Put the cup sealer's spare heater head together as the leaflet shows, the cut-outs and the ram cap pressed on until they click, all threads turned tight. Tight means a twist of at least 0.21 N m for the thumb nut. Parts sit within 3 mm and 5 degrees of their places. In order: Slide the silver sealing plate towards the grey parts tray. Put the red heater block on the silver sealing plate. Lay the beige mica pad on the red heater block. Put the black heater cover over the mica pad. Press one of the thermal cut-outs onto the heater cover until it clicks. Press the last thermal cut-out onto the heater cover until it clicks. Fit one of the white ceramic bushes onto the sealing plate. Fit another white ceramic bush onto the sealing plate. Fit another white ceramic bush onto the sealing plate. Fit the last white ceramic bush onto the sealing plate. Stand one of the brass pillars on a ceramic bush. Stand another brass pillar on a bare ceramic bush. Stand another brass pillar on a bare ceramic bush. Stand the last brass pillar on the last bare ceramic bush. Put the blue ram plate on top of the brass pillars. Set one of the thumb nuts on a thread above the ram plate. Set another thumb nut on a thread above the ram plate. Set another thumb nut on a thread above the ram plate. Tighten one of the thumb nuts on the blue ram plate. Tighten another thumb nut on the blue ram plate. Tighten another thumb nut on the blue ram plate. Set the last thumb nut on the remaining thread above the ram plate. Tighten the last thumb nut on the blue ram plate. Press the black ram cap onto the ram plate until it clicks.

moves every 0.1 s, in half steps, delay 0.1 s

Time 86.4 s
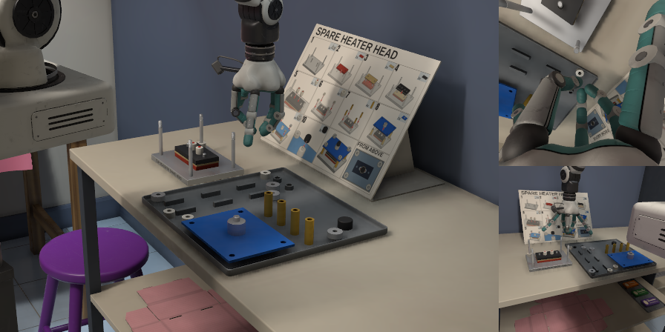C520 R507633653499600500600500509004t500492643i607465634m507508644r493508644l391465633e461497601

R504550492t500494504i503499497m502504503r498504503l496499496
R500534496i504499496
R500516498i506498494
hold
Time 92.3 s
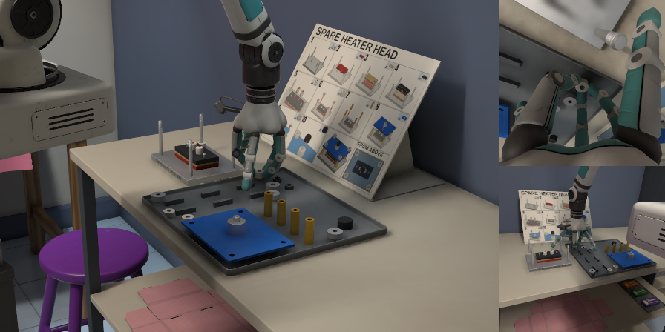C520 R505646646500600500600500506016t500485646i602467639m510513647r490513647l397467637e464501602

R452432509500506500500i497501502m494493495l507502504
R433430518500508500500i494502504l507502504
R419436525500512500500i493502504l507502504
R412444531500512502500i496501502l506502503
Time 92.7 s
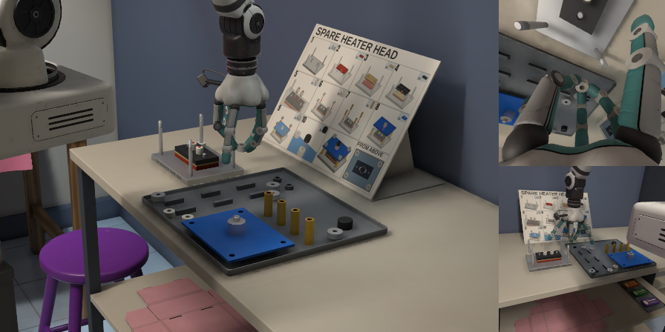C520 R492632649501600500600499499016t500485646i596469642m510513646r490513647l404469642e452489600

R408452537500512502500i498500501m495494496l506502503
R411462545500514500500i498501501
R413468553500514500500
R415474559500514502500
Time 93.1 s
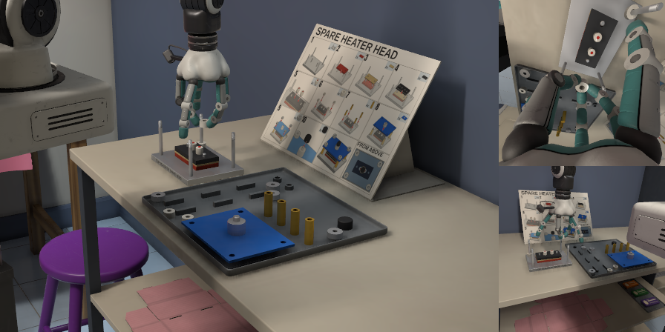C520 R472624659501600500599499489016t500485646i592470644m510513646r490513647l410471644e440483601

R418480565500514502500
R426486566500514502500i498500501
R436494564500512502500
R451504553502510500500
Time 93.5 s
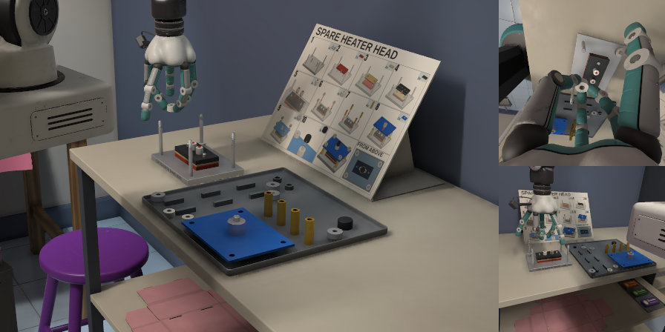C520 R456621673500600499598500479016t500485646i591470645m510513646r490513647l410471645e432485606

R468512536502506500500
R485510517
R494504504
hold
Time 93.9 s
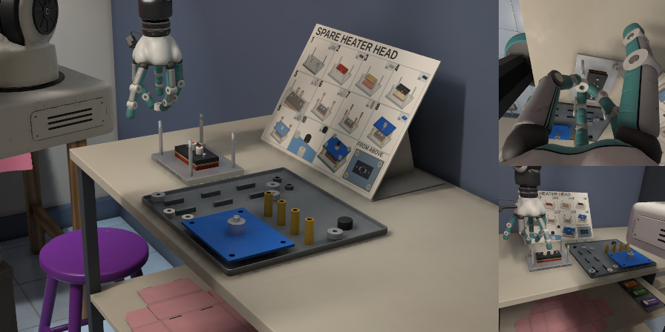C520 R451623679500600500597499477016t500485646i590470645m510513646r490513647l410471645e431488610

hold
hold
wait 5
R502512498
R502528498r506493495
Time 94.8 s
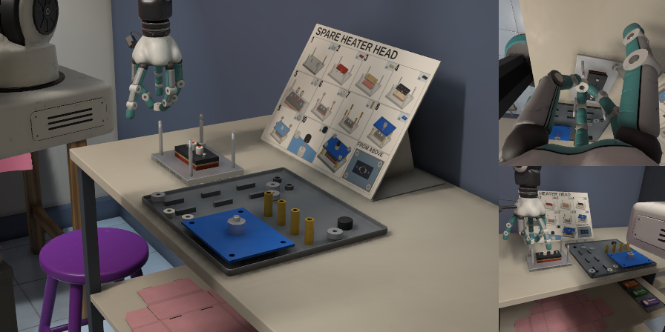C520 R451624679500600500597500477016t500485646i590470645m510513646r490513647l410471645e431488610

R502528498
R500520498
R500514498
R500516496
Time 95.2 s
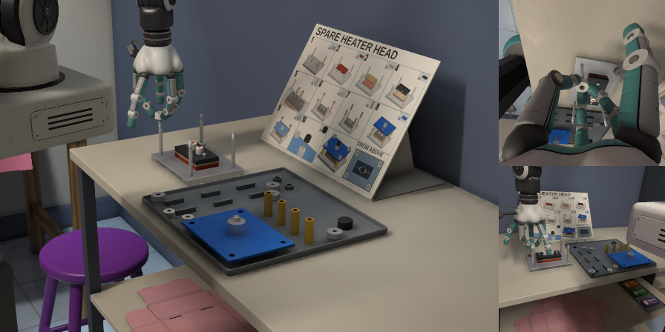C520 R452629679500600500597500477016t500485646i590470645m510513646r491513646l410471645e432491613

R500524496
R500534498
R500550498
R500562498
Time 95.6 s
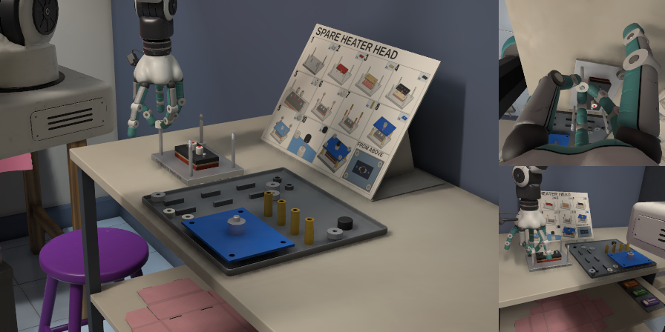C520 R452636679500600500597500477016t500485646i590470645m510513646r491513646l410471645e433496617

R500558496
R500548496
R500532498
R500518498
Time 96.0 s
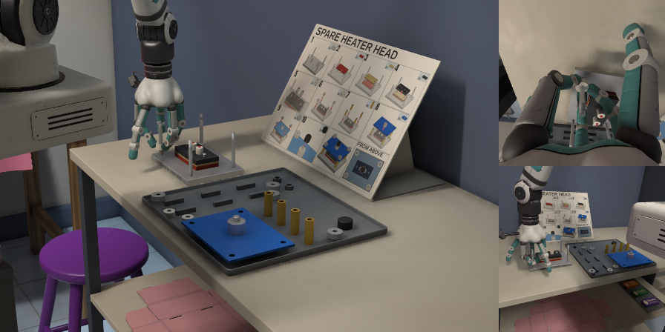C520 R452648679500600500597500477016t500485646i590470645m510513646r491513646l410471645e434503621

R500506498
hold
R500500496
hold
Rt500506497m495495497r504495497
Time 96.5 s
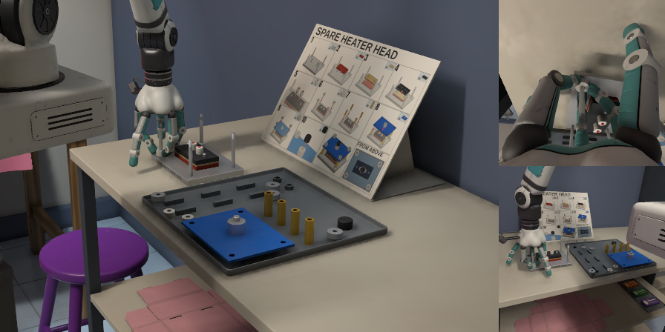C520 R452650679500600500597500477017t500484646i590470645m510513647r490514646l410471645e434504622

Rt500502499m498498499r501498499
Rt500499500m500501500r500501500
hold
Rt500499500m501501500r500501500
Rt500499500m501501500r499501500
Rt500496500m502503500r498503500
Rt500492500i507498496m504506500r496506500l492497496
Rt500491500i513496492m504507500r495507500l487496493
Rt500492500i513496492m504507500r495506500l487496492
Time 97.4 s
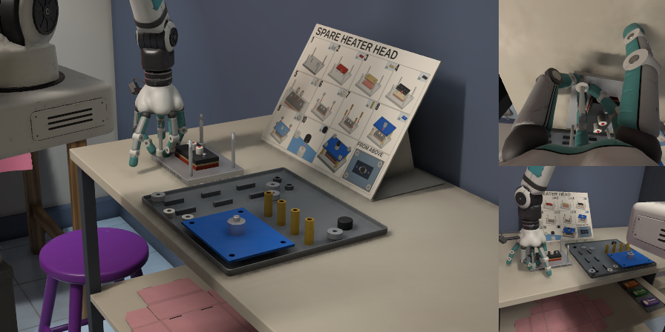C520 R452650679500600500597500477026t500479646i593469643m513517646r488517646l406470643e434504622

R500494498t500494501i513496491r496505501l487496491
R500476496t500500501i511497491m502503501l489496491
R501454490500502500500t500503501m500499501r500499501l491497493
R504434470500506500500t500503500i505498495m499498501r502497500
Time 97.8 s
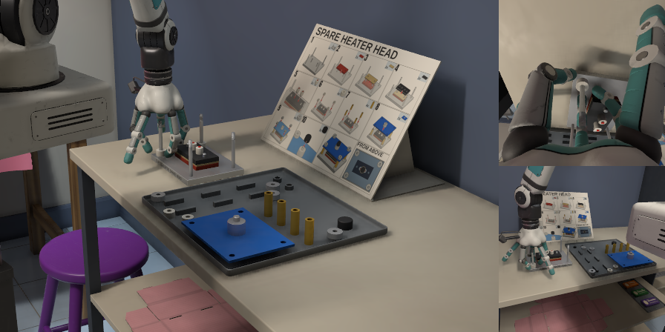C520 R452647679500600500597500477039t500473647i609465633m516522646r484523647l391465633e434500620

R507428448500510500500m498497500
R509434423500514500500
R511446407500516500500
R512460399500518500500i501500500
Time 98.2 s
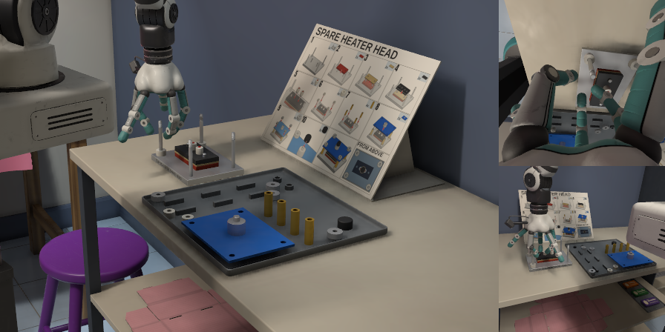C520 R453633666500600500595500469033t500476647i612463629m514520647r485520647l387463629e434486607

R514470395500520500500
R514478393498520500500
R514484391498518500500
R514490391498520500500
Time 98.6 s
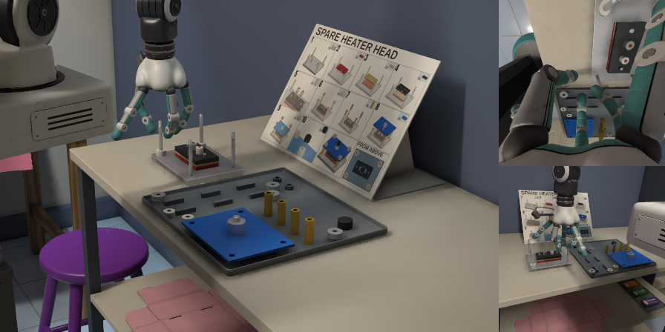C520 R457627644500600501590500455032t500476647i613463629m514519647r486520646l387463629e434476594

R514496391498520500500
R514504391500520500500
R514510391500520500500
R514522393498518500500
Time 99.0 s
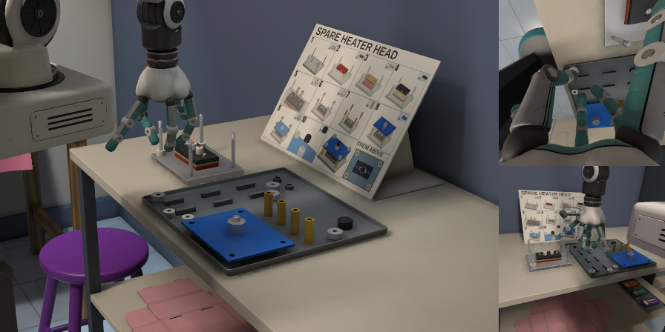C520 R460627621500600501582500442032t500476647i613463629m514519647r486520646l387463629e437472584

R512534401498518500500
R510550425500514500500
R507560451500508498500
R503554476
